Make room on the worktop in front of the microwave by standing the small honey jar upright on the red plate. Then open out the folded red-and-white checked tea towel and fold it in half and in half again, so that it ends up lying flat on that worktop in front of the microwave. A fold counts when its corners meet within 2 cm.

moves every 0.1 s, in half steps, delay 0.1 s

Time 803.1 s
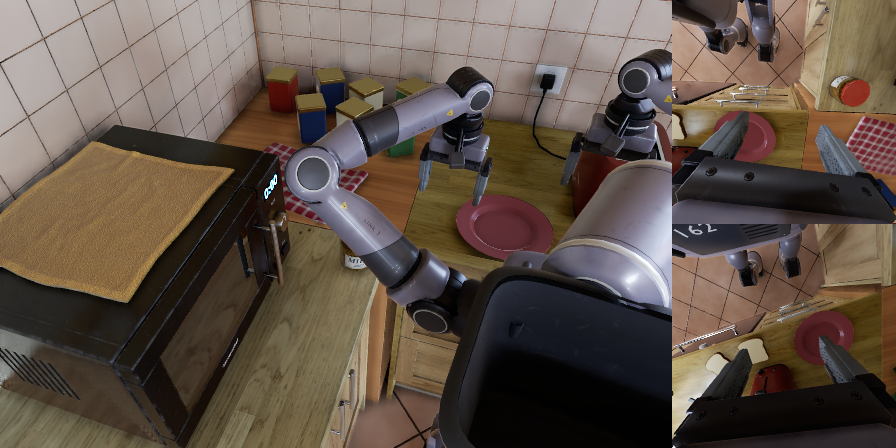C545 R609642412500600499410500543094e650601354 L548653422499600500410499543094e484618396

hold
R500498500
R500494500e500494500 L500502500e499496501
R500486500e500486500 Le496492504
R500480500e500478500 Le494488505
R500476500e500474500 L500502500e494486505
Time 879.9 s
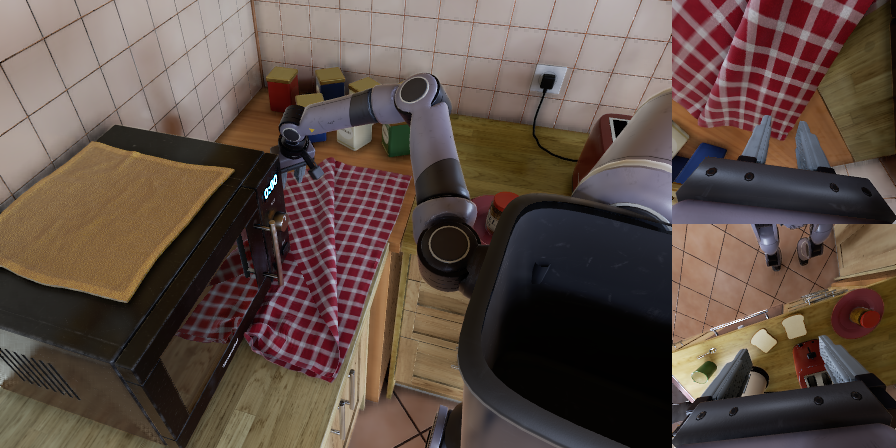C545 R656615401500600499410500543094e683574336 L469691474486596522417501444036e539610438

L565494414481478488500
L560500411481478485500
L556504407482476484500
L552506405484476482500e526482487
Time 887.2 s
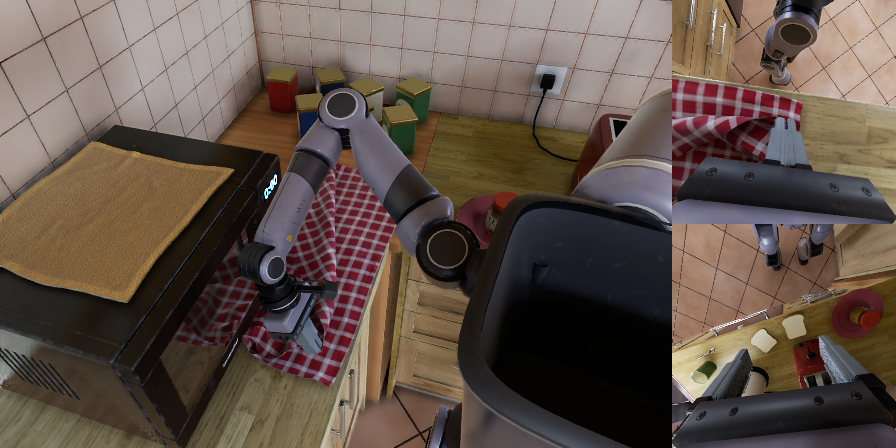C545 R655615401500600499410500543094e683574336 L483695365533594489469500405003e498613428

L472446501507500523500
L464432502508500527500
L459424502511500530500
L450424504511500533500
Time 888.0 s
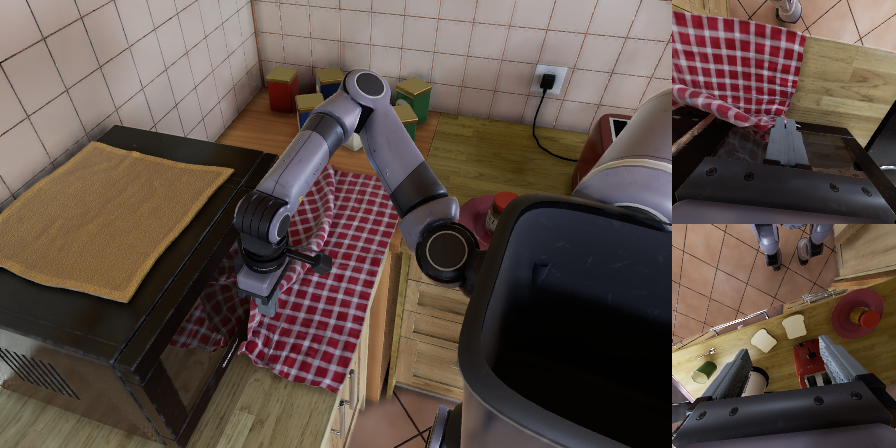C545 R656615401500600499410500543094e683574336 L461666368486599505469500405003e505604428

L441456510510500532500
L457468506507500523500
L474480504505500514500
L489492502
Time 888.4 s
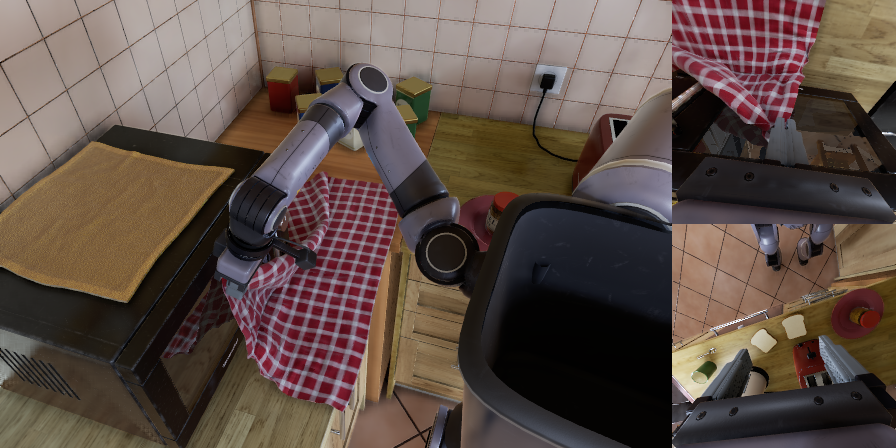C545 R656615401500600499410500543094e683574336 L451659369468594511469500405003e505601426

L496498501500500503500
hold
hold
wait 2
L510508496497500494500
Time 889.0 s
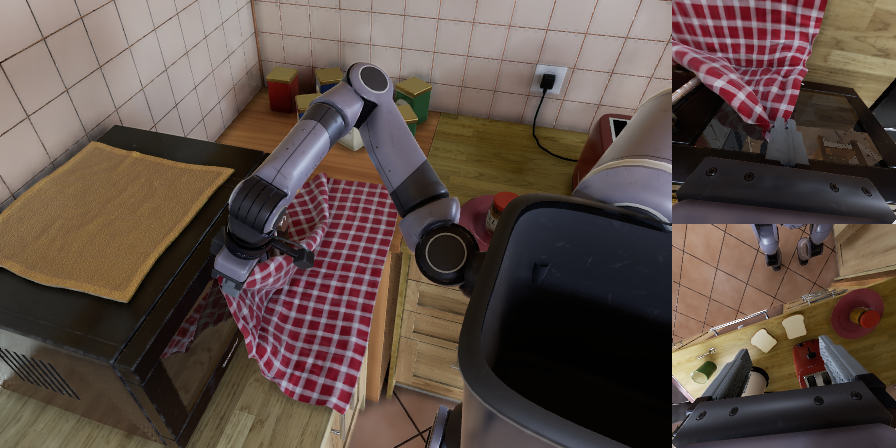C545 R655615401500600499410500543094e683574336 L451659369467594511469500405003e505601426

L523518490496500487500
L539532481494498478500
L555546475490498468500
L570558470486500461500
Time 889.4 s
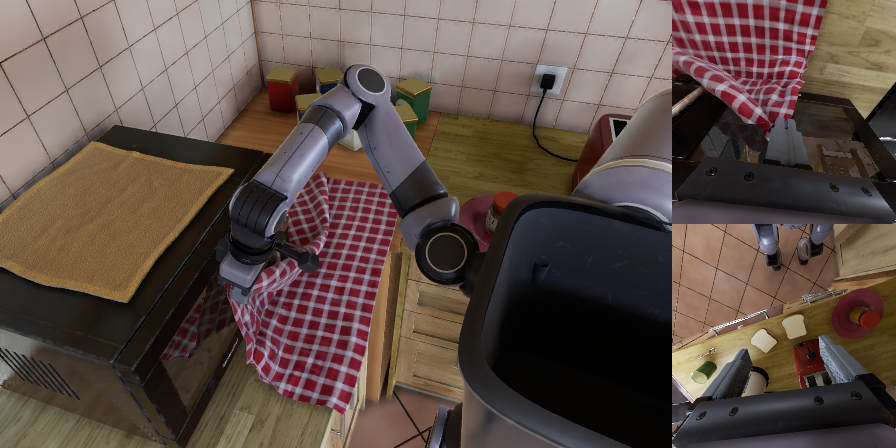C545 R656615401500600499410500543094e683574336 L457664366479598507470500405003e503603426

L578566464485500457500
L580570463485500457500
L576572464487500458500
L571576465486500461500
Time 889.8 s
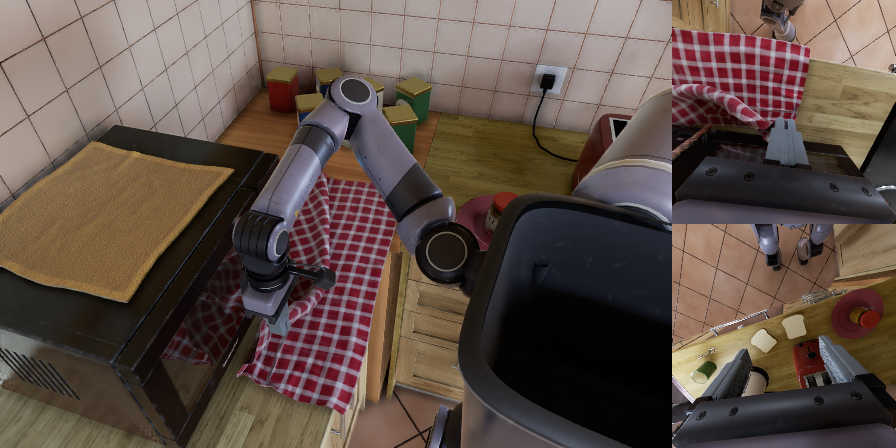C545 R656615401500600499410500543094e683574336 L475679359511599497469500405003e496609425

L564578467488500465500
L557574470490500471500
L549570474491500475500
L541562479494500481500
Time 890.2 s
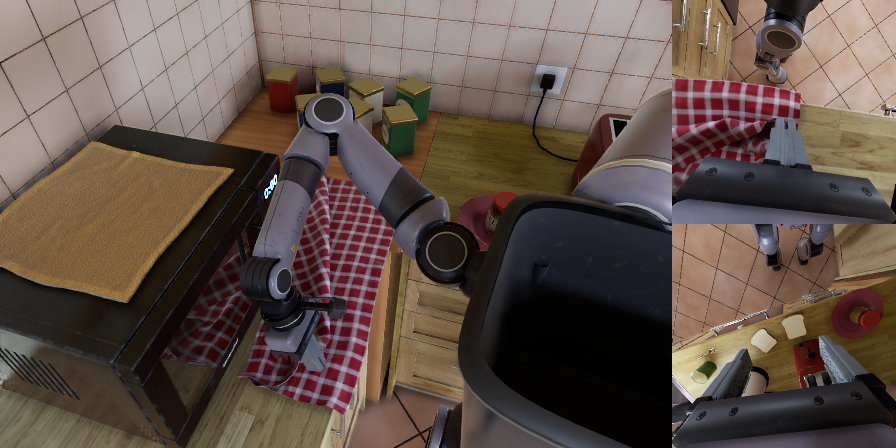C545 R656615401500600499410500543094e683574336 L490697351538592488469500405003e488615421

L532554485495500488500
L522544488496500493500
L515534492
L507522496
